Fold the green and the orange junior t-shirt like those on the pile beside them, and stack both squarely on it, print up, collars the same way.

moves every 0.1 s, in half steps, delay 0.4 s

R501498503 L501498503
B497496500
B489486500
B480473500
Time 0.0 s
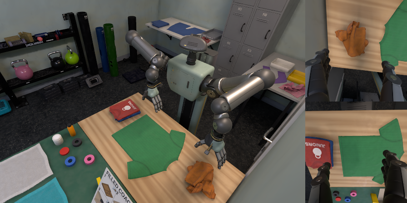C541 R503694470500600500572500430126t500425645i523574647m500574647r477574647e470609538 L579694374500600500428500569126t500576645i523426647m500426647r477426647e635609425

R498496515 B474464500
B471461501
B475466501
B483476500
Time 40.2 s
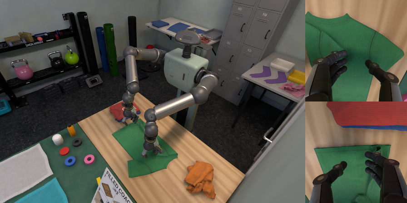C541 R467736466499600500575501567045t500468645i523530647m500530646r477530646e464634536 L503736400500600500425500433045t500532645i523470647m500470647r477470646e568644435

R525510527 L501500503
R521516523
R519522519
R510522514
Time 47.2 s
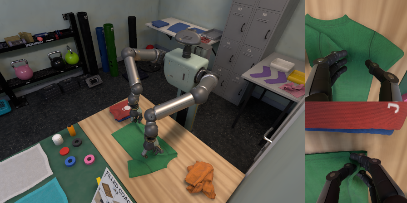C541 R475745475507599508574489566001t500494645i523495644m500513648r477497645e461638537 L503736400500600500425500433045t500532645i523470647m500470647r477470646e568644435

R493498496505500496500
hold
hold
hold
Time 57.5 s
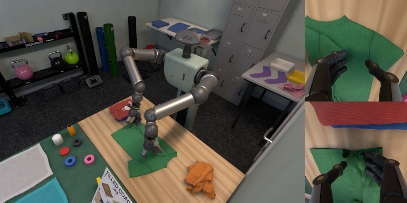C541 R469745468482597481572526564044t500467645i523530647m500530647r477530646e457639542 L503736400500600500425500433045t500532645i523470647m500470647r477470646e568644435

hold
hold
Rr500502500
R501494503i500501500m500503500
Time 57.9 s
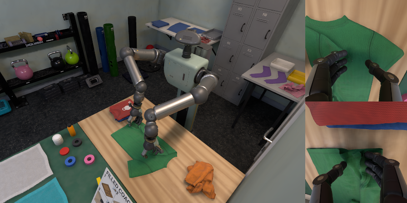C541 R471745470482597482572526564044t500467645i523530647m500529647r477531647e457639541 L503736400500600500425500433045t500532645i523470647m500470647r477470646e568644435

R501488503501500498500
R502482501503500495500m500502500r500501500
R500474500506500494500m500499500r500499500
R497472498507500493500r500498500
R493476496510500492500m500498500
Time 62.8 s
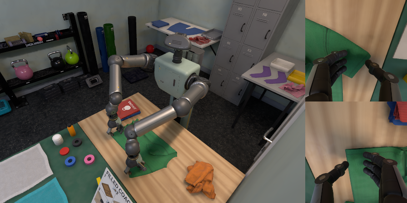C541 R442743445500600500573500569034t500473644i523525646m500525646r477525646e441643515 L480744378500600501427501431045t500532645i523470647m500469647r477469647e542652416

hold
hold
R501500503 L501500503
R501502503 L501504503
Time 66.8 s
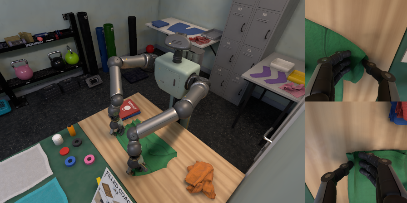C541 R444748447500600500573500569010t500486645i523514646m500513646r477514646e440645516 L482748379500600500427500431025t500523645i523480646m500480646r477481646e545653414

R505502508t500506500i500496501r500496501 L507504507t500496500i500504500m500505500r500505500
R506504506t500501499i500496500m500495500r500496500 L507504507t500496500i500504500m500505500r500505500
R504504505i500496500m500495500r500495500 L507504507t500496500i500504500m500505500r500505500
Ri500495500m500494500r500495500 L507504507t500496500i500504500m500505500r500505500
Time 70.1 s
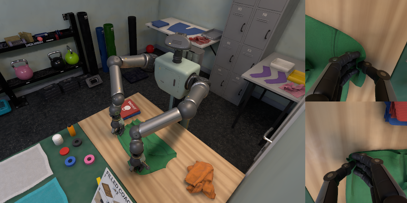C541 R445747448499600499573501569000t500489645i523499644m500506647r477498644e439644518 L485748382499600500428499431001t500512645i523500644m500494648r477502645e551650412

R506490509493500507500 L520466522494500506500
R507492507493500507500 L521468523493500507500
R507494507491500506500 L525472525493500507500
R508494510491500506500 L527472528493500507500
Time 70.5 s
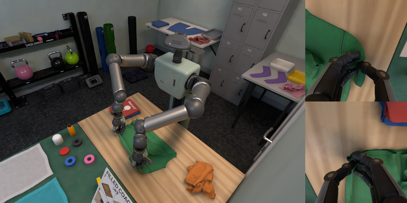C541 R447744450494600494572508569000t500490645i523499644m500507648r477498644e437641521 L488739385495600495428493431001t500511644i523501644m500493648r477503645e561644409

R510494511494500506500 L529474532493500507500
R510494511494500506500 L531478533492500509500
R508496510493500507500 L529482530493500507500
R506498509494500506500 L525486527494500506500e532490501
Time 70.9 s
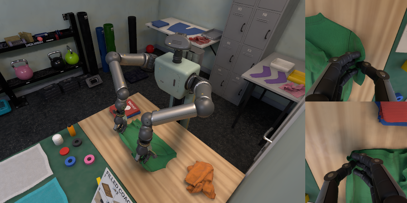C541 R448743451489599488571516568000t500490645i523499644m500507648r477498644e436639524 L492733389490599490428485432001t500511644i523501644m500493648r477503644e572640408

R505498508495500504500 L521490523495500504500
L516494517
L508496510
R501500503 L502498504500500500500
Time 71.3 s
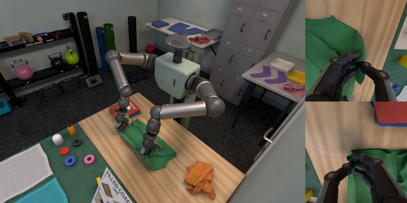C541 R450742452484597483570523567000t500490645i523499644m500507648r477498644e436638525 L499728395484597484429477433001t500511644i523501644m500493648r477503644e583638407

L501498503
hold
hold
R502498504496500502500 L508498510496500502500
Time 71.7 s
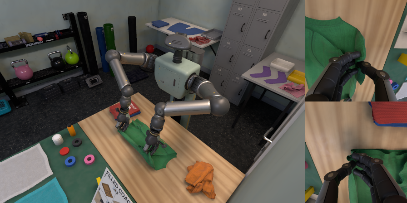C541 R450742453482597482570525567000t500490645i523499644m500507648r477498644e435638525 L501727398482597482430475433001t500511644i523501644m500493648r477503644e585638407

R504498505495502504500 L516500519495500504500
R507498507494502506500 L524504526493500507500
R509498508493500507500 L529506532492500509500
R510498511490500508500 L533510534490498508500
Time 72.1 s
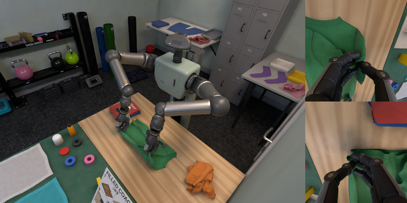C541 R450742453482596481570526567000t500490645i523499644m500507648r477498644e435638526 L502727398482596481430474434001t500511644i523501644m500493648r477503644e587638407

R509498512490500508500 L531512533490498508500
R507500511490500508500 L528514531490500508500
R508500510490500508500 L527516528492500509500
R510500511492500509500 L526518526493500507500
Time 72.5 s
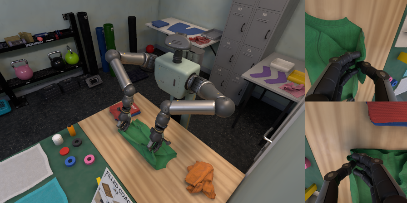C541 R452742454477594476569533565000t500490645i523499644m500507648r477498644e435637526 L508729404476594475432466435001t500511644i523501644m500493648r477503644e594640407

R510500511492500509500 L525522525491500506500e511510497
R509504512492502509500 L522526525491500506500
R508508514492502509500 L520528524493500507500
R510508514493500507500e511500486 L520530522493500507500
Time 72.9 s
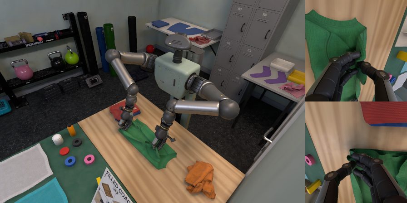C541 R454742456471591470566542562000t500490645i523499644m500507648r477498644e436637526 L514733410470590469435457438000t500511644i523501644m500492648r477503644e600643406

R510506511491500506500 L516526517494500506500
R506506509 L513520513495500504500e504532493
R505506508496500502500 L508514510496500502500e504532493
hold
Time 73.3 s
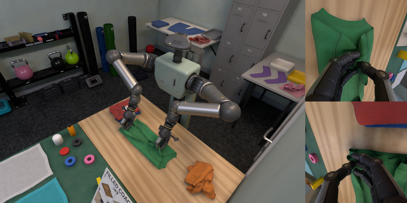C541 R456744458465587465563550559000t500490645i523499644m500507648r477498644e438637523 L518739414465587464437450441000t500510644i523501644m500492648r477503644e601647405

L501500503499500502500
R500498504
hold
R501498503
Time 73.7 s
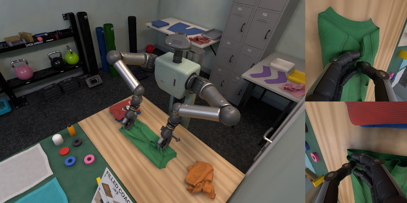C541 R457745459463585462562553557000t500490645i523499644m500507648r477498644e438637521 L520743416463585462438447442000t500510644i523501644m500492648r477503644e602652404

hold
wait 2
R503498507 L503498507502500497500
R506498509 L506500509506500494500
R510498511502500501500 L507500511507500493500
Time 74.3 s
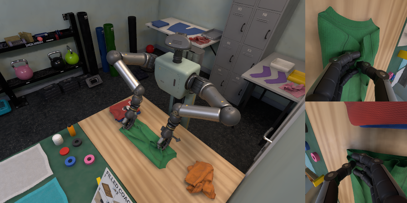C541 R457745459463585462562553557000t500490645i523499644m500507648r477498644e438637522 L520743416462585462438447442000t500510644i523501644m500492648r477503644e603652404

R512498515 L510498514509500489500
R512498515 L512498515511500490500
R510498514 L510498514510500492500
R508498510 L508498510507500493500
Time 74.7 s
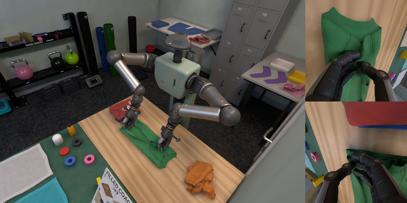C541 R458745460463585462562553558000t500490645i523499644m500507648r477498644e439637521 L521743417466587465437451440000t500510644i523501644m500492648r477503644e602652404

R506498509 L506498509504500493500
hold
hold
hold
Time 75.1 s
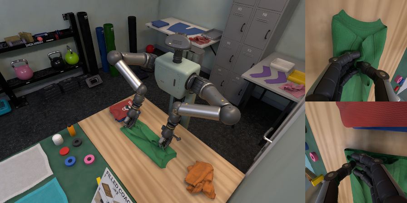C541 R460744462462585462562553558000t500490645i523499644m500507648r477498644e440637520 L523743420472592471434460437000t500510644i523501644m500492648r477503644e602650405

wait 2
R499498502 L496498500499500502500
L493498496498500503500
R497498501 L491500492494500506500
R498498499500498500500 L488498488493500507500
R498500499 L487498490494500506500
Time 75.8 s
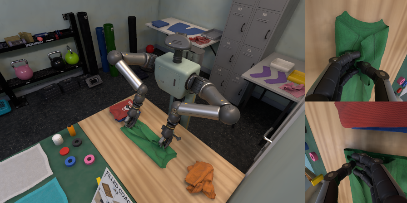C541 R461744463462585463562553558000t500490645i523499644m500507648r477498644e440636520 L524743420473592472433461437000t500510644i523501644m500492648r477503644e601650405

L487498490495500504500
R497500501 L490498494495500504500
L493498496
L497498501499500502500
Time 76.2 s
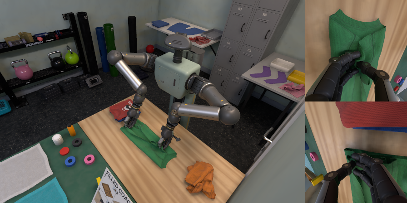C541 R460744462463585462561553558000t500490645i523499644m500507648r477498644e440637520 L521743417469590469435456438000t500510644i523501644m500492648r477503644e602651404

hold
hold
R501498503 L497488498501500498500
L489478491502500497500
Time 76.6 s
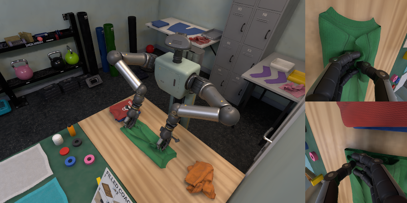C541 R460745462463585462561553558000t500490645i523499644m500507648r477498644e440637520 L519743415467588466436453439000t500510644i523501644m500492648r477503644e601652404

L480466483506502494500
L474460477507502493500e487470506
L471462475507500493500
L468464471507500493500
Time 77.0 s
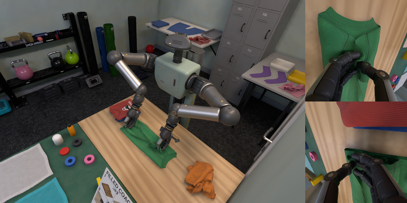C541 R460745462463585462561553559000t500490645i523499644m500507648r477498644e440637520 L519742415468589467436454439000t500510644i523501644m500492648r477503644e601651404

L467468470508500491500
L467470470508500491500
L468476471507500493500t500492497
L471480475506500494500
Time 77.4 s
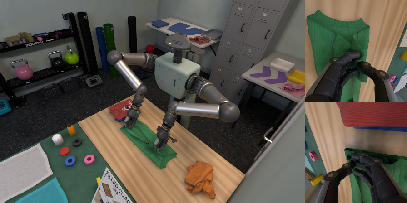C541 R460745462463585462561553559000t500490645i523499644m500507648r477498644e440637521 L513734409472592472433461437000t500510644i523501644m500492648r477503644e598645405

L478486482505500496500
L485490486504500498500
L494494494501500498500
hold
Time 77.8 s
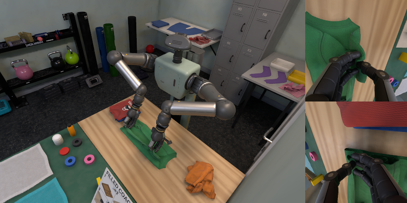C541 R460745462463585462562553558000t500490645i523499644m500507648r477498644e440637520 L506729403478595478431469435000t500510644i523501644m500492649r477503644e591642406

hold
L508502510499500502500
L515506518495500504500
L522512525491500506500
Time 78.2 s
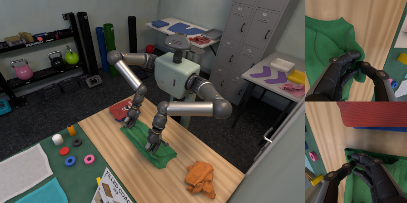C541 R460745462463585462561553559000t500490645i523499644m500507648r477498644e440637520 L503727400480596480430472434000t500510644i523501644m500492649r477503644e589641406

L526516530490500508500e527508498
L529518530489498510500e527510498
L529520530489498510500e527512498
L527524528492500509500
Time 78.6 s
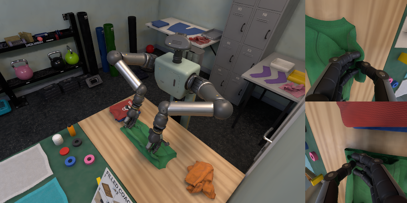C541 R460745462463585462561553559000t500490645i523499644m500507648r477498644e440637521 L505728402478595478431469435000t500510644i523501644m500492649r477503644e592643406

L524524529492500509500
L524526526492500509500
L522528525491500506500
L520528522491500506500
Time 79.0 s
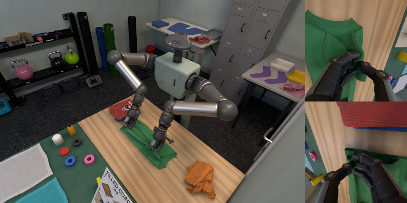C541 R460745462463585462561553559000t500490645i523499644m500507648r477498644e440637520 L512733408472591471434459437000t500510644i523501644m500492649r477503644e598645405

L515524518494500506500
L512520515495500504500
L510514511496500502500
hold
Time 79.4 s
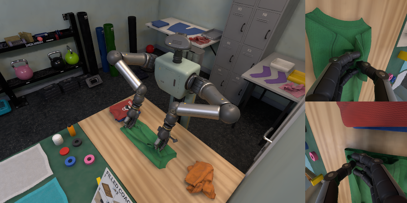C541 R460744462463585462561553559000t500490645i523499644m500507648r477498644e440637520 L516739413466587465436451440000t500510644i523501644m500492649r477503644e601650405

L501500503
hold
L501498503
hold
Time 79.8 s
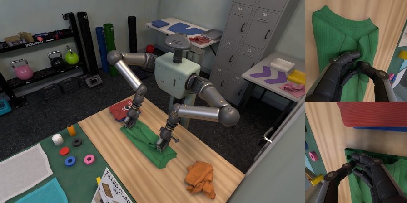C541 R460745462463585462561553559000t500490645i523499644m500507648r477498644e440637520 L519743415464585462438448442000t500510644i523501644m500492649r477503644e601653404

Rt500506497i500504501m500495498r500504501 Lt500497498i500495501m500506497r500495501
Rt500494499i500516502m500507499r500516502 Lt500510501i500482503m500492499r500482503
Rt500485500i500524502m500515499r500523502 Lt500520501i500477502m500486498r500469503
Rt500482500i500521501m500517499r500518501 Lt500522501i500475501m500479498r500476501
Rt500487501i500514501m500514500r500515501 Li500483500m500483499r500481500
Rm500507500 Lt500508500i500490500
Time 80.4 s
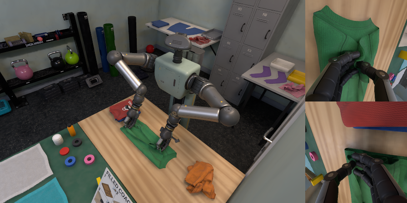C541 R460745462463585462561553558000t500490644i523503645m500508647r477503645e440637520 L519743415464585462438448442002t500511644i523495646m500491648r477498645e601653404

hold
hold
hold
hold
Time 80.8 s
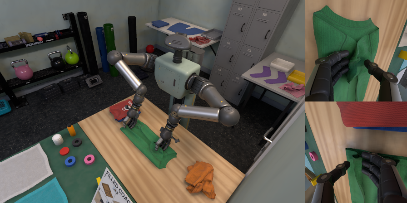C541 R460745462463585462561553559033t500474645i523524647m500524647r477523647e440637520 L519743415464585462438448442042t500531645i523471647m500471646r477472647e601653404

R501498503501500498500 L501498503501500498500
R501498503503500495500 L499498502504500498500
R499498502506500494500 L499496502506500494500
R501498503508500491500 L501496503510500492500
R501496503509500489500 L500496504511500490500
R501496503511500490500 L501496506511500490500
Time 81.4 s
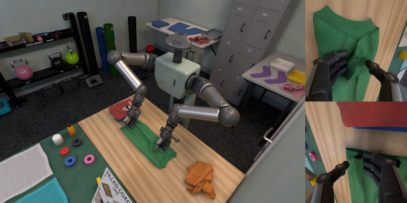C541 R460744462464585463562552559034t500473645i523525647m500525647r477525647e439637521 L519743415464586463437449441045t500532645i523470647m500470646r477469647e602652404

R502498504511500490500 L503496507509500489500
R504498505509500489500 L504496505509500489500
R503496507509500489500 L503496507511500490500e490486501
R503496507511500490500 L505496508511500490500
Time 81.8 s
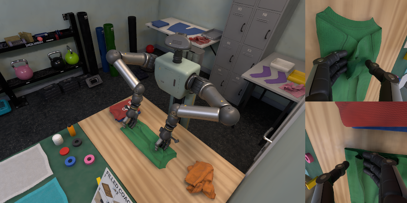C541 R460744462470590469565544562034t500473645i523525647m500525647r477525647e437637524 L519743415470590469435457438045t500532645i523470647m500470646r477469647e601651404

R504498505511500490500 L505496508511502490500
R506498506511502490500 L505498508511502490500
R505496508509502489500 L505498508511500490500
R505496508509500489500 L506496509509500489500
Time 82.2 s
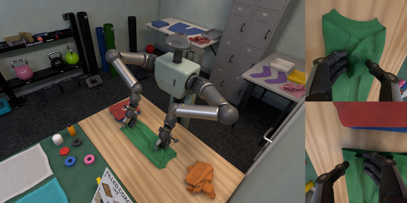C541 R461744463477594476568533565034t500473645i523525647m500525647r477525647e435637526 L520743416477594477432467435045t500532645i523470647m500470646r477469647e599648405

R505498508509500489500e502498501 L508496510509500489500
R506498509510500492500e501500498 L509496512511500490500
R510496511510500492500e498502499 L514496516511500490500
R510496514511500490500e498504499 L517498518511500490500
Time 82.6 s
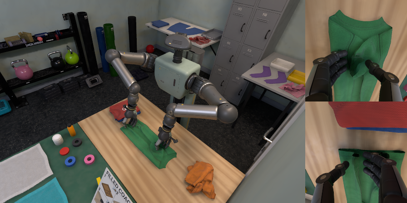C541 R462744464484597484571523566034t500473645i523525647m500525647r477525647e434637527 L521743417484598485429478433045t500532645i523470647m500470646r477469647e597647405

R512498515511500490500e498504499 L518498520509500489500
R514498516509500489500e498508499 L519498523510500487500
R515496518508500491500e499502502 L522496525511500490500
R515494521507500493500 L525494527511500490500
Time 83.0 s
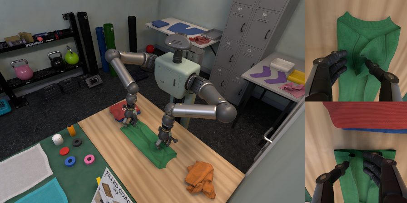C541 R464743466491599491572513568034t500473645i523525647m500525647r477525647e435637527 L524742420492599492428489432045t500532645i523470647m500470646r477469647e596647405

R518486520505500496500 L525488527508500491500
R518476520 L522482525508500491500
R508470517 L512476519506500494500e496478507
R499468513 L499472513505500496500e489464510
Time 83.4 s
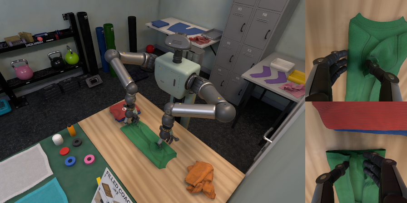C541 R467743469498600498573503568034t500473645i523525647m500525647r477525647e434637528 L528742425499600500428500431045t500532645i523470647m500470646r477469647e595646405

R493468515501500498500 L491470511e485466509
R490470513 L488468512502500497500
R491476511 L490474513
R492482509 L492480509
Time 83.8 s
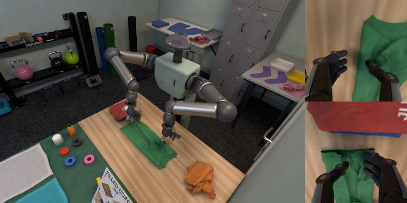C541 R470738473499600499573501568034t500473645i523525647m500525647r477525647e434634531 L532738429505600505428507431045t500532645i523470647m500470646r477469647e595642406

R496488507 L496488507
hold
hold
hold
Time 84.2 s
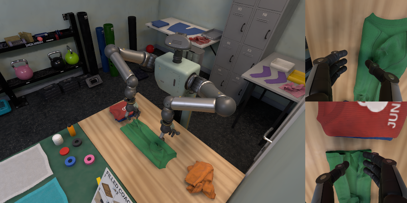C541 R468732475500600500573500568034t500473645i523525647m500525647r477525647e433631535 L530732431507600507428509431045t500532645i523470647m500470646r477469647e593638407

hold
L493498493
L484498483499500502500
L475498473498500503500
L469500467495500504500
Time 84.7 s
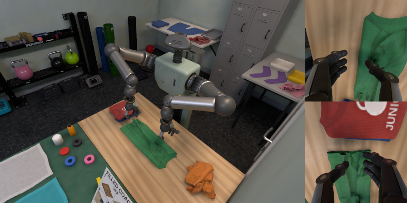C541 R467731475500600500573500568034t500473645i523525647m500525647r477525647e433631535 L530731432507600507428510431045t500532645i523470647m500470646r477469647e592637407

L468500464495500504500
L467500466494502506500
L467500466494502506500e480496502
L468502468495500504500e478496501
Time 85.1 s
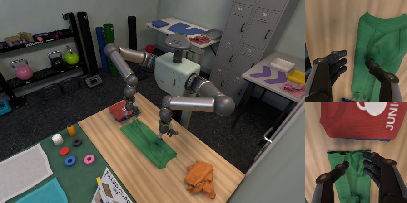C541 R467731475500600500573500568034t500473645i523525647m500525647r477525647e433631535 L525731427505600506428508431045t500532645i523470647m500470646r477469647e590638407

L468504468495500504500e477500500
L468510468
L471520470
L474528474499500502500
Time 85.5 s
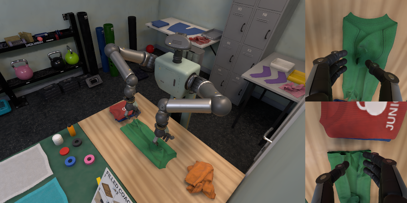C541 R467732475500600500573500568034t500473645i523525647m500525647r477525647e433631535 L518732419502600502427503432045t500532645i523470647m500470646r477469647e586637407

L485532486
L497530498
L501526503
L501520503
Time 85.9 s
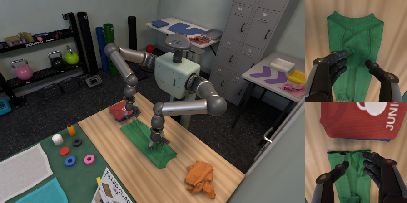C541 R467732475500600500573500568034t500473645i523525647m500525647r477525647e433631535 L511736412501600501427501432045t500532645i523470647m500470646r477469647e580639407

hold
hold
hold
L501498503
